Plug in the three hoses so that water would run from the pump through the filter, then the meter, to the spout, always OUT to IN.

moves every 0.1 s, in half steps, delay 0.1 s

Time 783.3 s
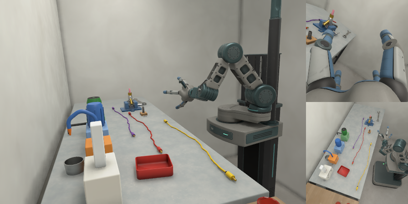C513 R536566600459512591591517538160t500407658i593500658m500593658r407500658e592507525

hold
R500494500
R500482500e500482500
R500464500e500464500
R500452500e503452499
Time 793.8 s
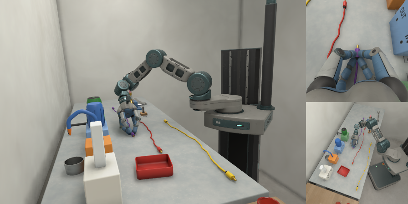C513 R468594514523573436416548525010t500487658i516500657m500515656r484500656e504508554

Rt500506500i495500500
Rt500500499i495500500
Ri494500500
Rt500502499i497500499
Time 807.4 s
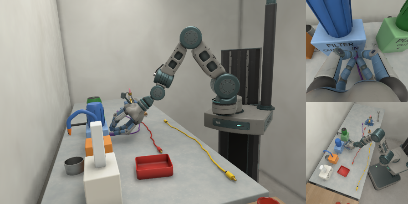C513 R451586496421559484527557577023t500479657i521500658m500521657r480500657e542487508

R506488502t500496500i504500500m500503500r495500501
R508490503m500498499
R511492502t500498500r497500500
R511494502i500500499
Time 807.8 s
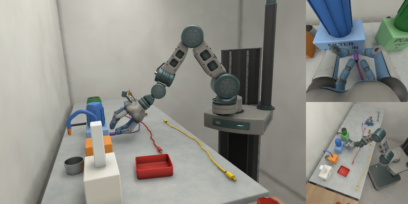C513 R452584496421559484527557577033t500475657i525500658m500527658r476500658e544486508

R509494501t500501501i499500500m500498500
Rt500501500i499500500
R502498501
hold
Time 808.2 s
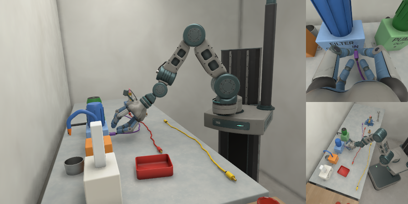C513 R454582497421559484527557577030t500476657i525500658m500525658r475500657e546485508

hold
hold
R499504502500496500500
R497508501500494500500
R497514501500490500500
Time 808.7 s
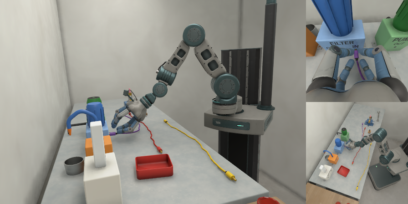C513 R454583497421559483525557578030t500476657i525500658m500524658r475500657e545485509

R497518498500488500500
R496518499500492500500
R496516499
hold
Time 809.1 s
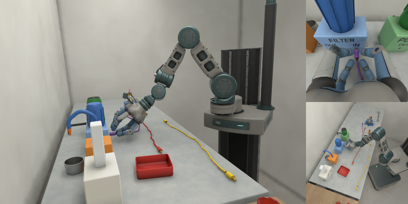C513 R453587496422559478521557579030t500476657i525500658m500524658r475500657e540487512

R497502501
R499500502
Rt500504500i495500500m500495500r505500500
hold
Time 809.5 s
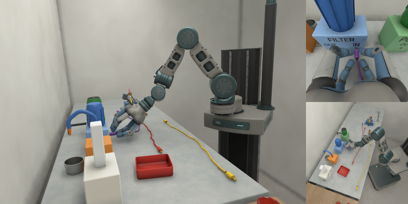C513 R453587496422559478521557579028t500477657i524500658m500524658r476500657e540488512

Rt500504500i495500500m500495500r505500500
Rt500504500i495500500m500495500r505500500
Rt500504500i495500500m500495500r505500500
Rt500504500i495500500m500495500r505500500
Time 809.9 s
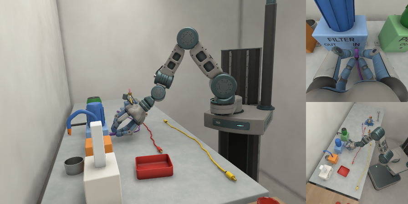C513 R453587496422559478521557579017t500482657i517500658m500518658r482500658e540488512

Rt500504500i494500500m500494500r501500500
Rt500504500i494500499m500499499r500500499
Rt500504501i494500500
Rt500504501i495500500
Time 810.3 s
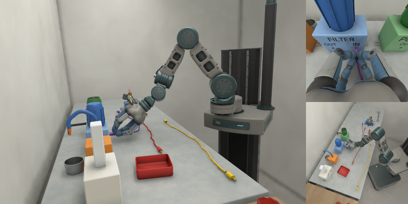C513 R453587496422559478521557579011t500487658i511500658m500517658r482500658e540488512

Rt500505500i495500500
Rt500507499i493500499
Rt500508499i492500499r500500501
Rt500509498i496500498
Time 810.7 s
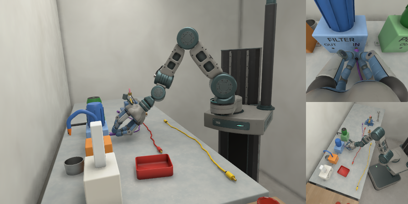C513 R453587496422559478521557579009t500489660i510500660m500517658r482500658e540488512

Rt500510495i487500493m500490496r509500496
Rt500511494i485500492m500489496r510500496
R497500498r509500496
R492498497
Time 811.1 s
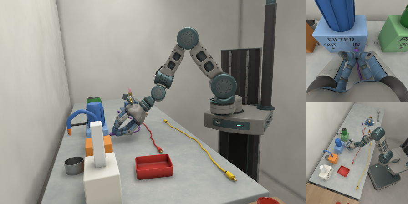C513 R453587496422559478521557579006t500490660i509500660m500515658r483500658e540488512

R486496495t500511494i484500492m500490495r510500495
R479496495t500512493i483500491m500489494r511500494
R473498494t500513493i482500490m500487494r512500494
R466498489t500511495i485500492m500490496r509500496
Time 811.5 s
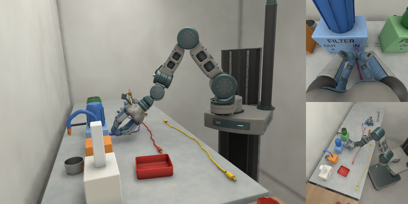C513 R451587496423560479522557580005t500491659i509500660m500515657r484500657e539488511

R462496488t500510495i486500493m500492496r508500497
R456496487
R456496487
R457498488
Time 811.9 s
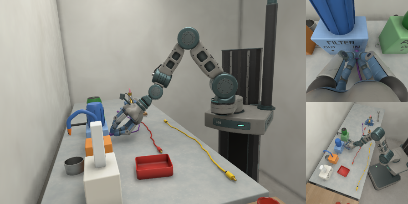C513 R450586495424561479523556580006t500490660i509500660m500515656r483500657e539488510

hold
hold
R470502491
R479502495
R489502498
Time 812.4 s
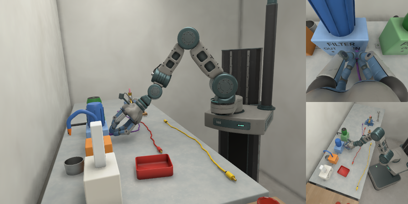C513 R450586495423561479523556580006t500490660i509500660m500515656r483500657e539488510

R496502499
R499502502m500491497
R501502503
R501502503
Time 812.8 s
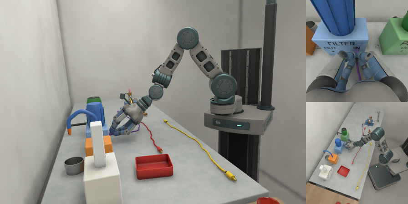C513 R450586495422559479521557579006t500490660i509500660m500515657r484500657e540488511

hold
R502504501
hold
hold
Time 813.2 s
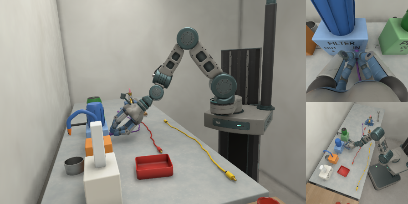C513 R450586496422559478521557579006t500490660i509500660m500515657r484500657e539488511

R502500501i486500493
R503496502t500505496i492500494m500495497r505500497
R506492502t500495498i504500497m500502499r499500499
R508488503t500496498i505500498m500499500r502500500
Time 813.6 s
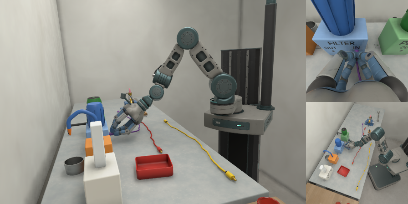C513 R451586496422559478521557579007t500489659i510500659m500515657r483500657e540487511

R511482502t500485499i516500499m500512501r490500500
R514474505500504500500t500486500i515500500m500513501r488500501
R522458517501510498500m500511500r490500500
R527444535499518497500m500505500
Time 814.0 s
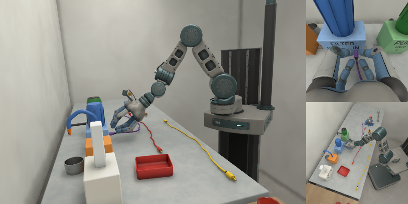C513 R454580498422559481524557579033t500474658i525500658m500526658r474500658e547484510

R518450563499526497500
R503468584501532496500
R489484601502534494500
R484492605501534496500
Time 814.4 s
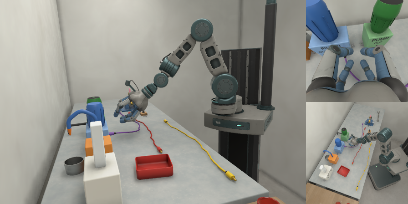C513 R455573514421561498541556572036t500473658i527500658m500527658r472500657e555480510

R483498607501534496500
R481498606501534496500
R479496605501532496500
R482496604499532494500
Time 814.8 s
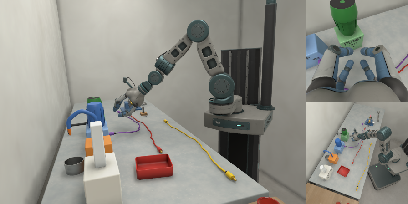C513 R451572537425564516559554560036t500473658i527500658m500527658r472500657e551481514

R482498604498534496500
R482496604499534497500
R482498604499534497500
R481496606498534496500
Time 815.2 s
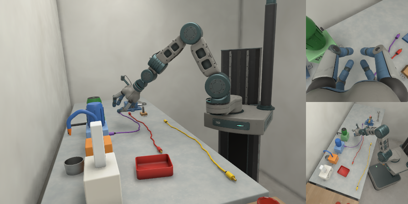C513 R447572559433566533573553543036t500473658i527500658m500528658r472500657e544483519

R481496606498532496500
R482496604498532496500
R482498604498532496500
R482498604498534496500
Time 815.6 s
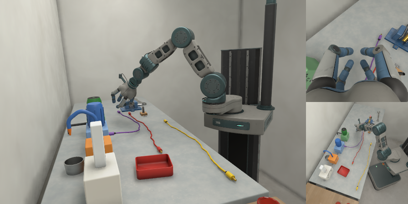C513 R443571579443569544582551526036t500473658i527500658m500528658r472500657e537486524

R481498606498534496500
R481498606497532498500
R481502606498532499500
R483510602498532499500
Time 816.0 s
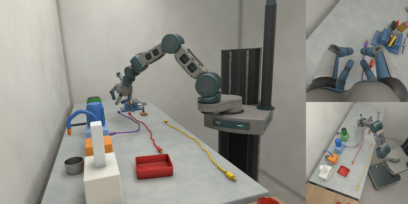C513 R439571604458572556587549502036t500473658i527500658m500528658r472500657e522493536

R485526589498528499500
R486536573498522499500
R492534548498514499500
R496522524
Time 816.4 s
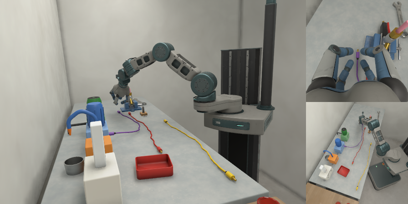C513 R436577620469573560587548486036t500473658i527500658m500528658r472500657e512502546

R499510509502502501500
R499504504
hold
R501502503
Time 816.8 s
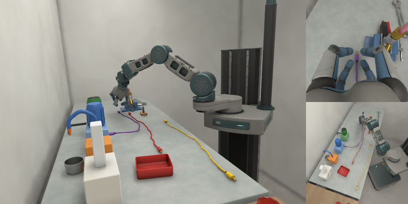C513 R436579621469573561586548486036t500473658i527500658m500528658r472500657e511504547

hold
R500500500
hold
hold
hold
